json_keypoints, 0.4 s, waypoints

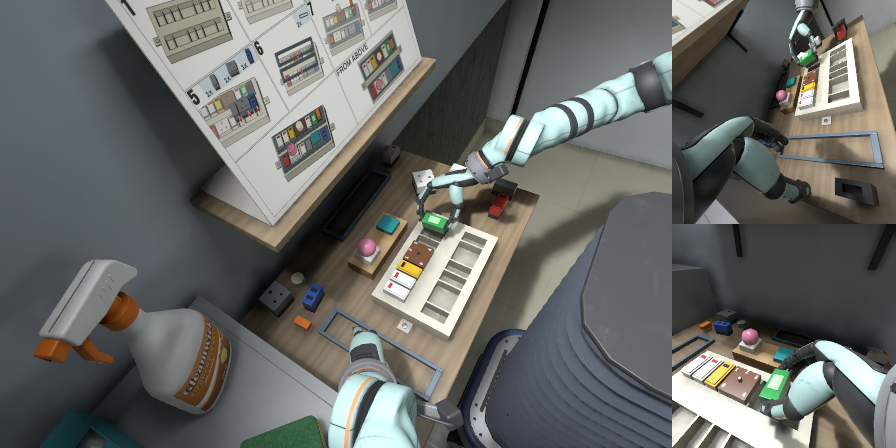R 422 -22 82, -7 62 -78, 100 0 -9, 40, tips 12 12 104, 18 64 105, 3 64 105. L 373 294 121, 0 -1 -100, -71 71 0, 54, tips 13 -6 104, 18 -73 105, 3 -73 105. Base. Camera 269 408 671, 43 -44 -79, -82 -56 -14
{"right": {"points": [429.9, -96.7, 176.1, 392.2, -22.1, 85.0, 451.4, -22.3, 79.8], "thumb": [12.5, 12.1, 104.5], "index": [17.8, 64.1, 105.2], "middle": [3.3, 64.4, 105.3]}, "left": {"points": [372.5, 294.5, 241.1, 346.3, 320.0, 120.9, 398.9, 267.7, 121.2], "thumb": [12.7, -5.8, 104.3], "index": [18.1, -72.6, 105.5], "middle": [3.4, -72.6, 105.4]}, "base": [0.0, 0.0, 0.000]}

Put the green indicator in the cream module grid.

{"right": {"points": [429.7, -96.1, 170.8, 399.3, -21.5, 79.1, 444.1, -21.7, 75.1], "thumb": [13.8, 32.4, 100.6], "index": [17.4, 49.8, 102.3], "middle": [3.5, 57.0, 103.6]}, "left": {"points": [372.7, 294.4, 241.1, 346.5, 320.0, 120.9, 399.2, 267.6, 121.2], "thumb": [12.8, -5.3, 104.3], "index": [18.1, -73.4, 105.4], "middle": [3.4, -73.2, 105.4]}}
